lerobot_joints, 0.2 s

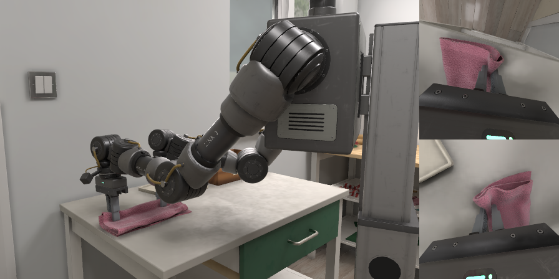R joints 30 -11 -24 79 29 -112 -71, 546 -48 24, -4 14 -99, -93 35 9, 12. L joints 39 -9 -15 64 7 -109 -100, 607 116 24, -9 3 -100, 93 -35 -9, 10. Torso joints 752. Base. Camera -83 896 410, 43 -89 -15, -90 -43 0
{"right_j1.pos": 29.8, "right_j2.pos": -11.5, "right_j3.pos": -23.5, "right_j4.pos": 79.1, "right_j5.pos": 29.1, "right_j6.pos": -112.0, "right_j7.pos": -70.6, "right_grip.pos": 11, "left_j1.pos": 39.2, "left_j2.pos": -9.1, "left_j3.pos": -14.6, "left_j4.pos": 63.8, "left_j5.pos": 6.9, "left_j6.pos": -109.3, "left_j7.pos": -100.0, "left_grip.pos": 9, "t1.pos": 751.5, "forward.pos": 0.0, "left.pos": 0.0, "turn_left.pos": 0.0}

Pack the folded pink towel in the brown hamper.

{"right_j1.pos": 28.2, "right_j2.pos": -9.5, "right_j3.pos": -27.0, "right_j4.pos": 85.7, "right_j5.pos": 29.6, "right_j6.pos": -111.2, "right_j7.pos": -68.2, "right_grip.pos": 6, "left_j1.pos": 36.4, "left_j2.pos": -8.5, "left_j3.pos": -14.2, "left_j4.pos": 71.8, "left_j5.pos": 6.8, "left_j6.pos": -109.8, "left_j7.pos": -100.4, "left_grip.pos": 5, "t1.pos": 751.6, "forward.pos": 0.0, "left.pos": 0.0, "turn_left.pos": 0.0}
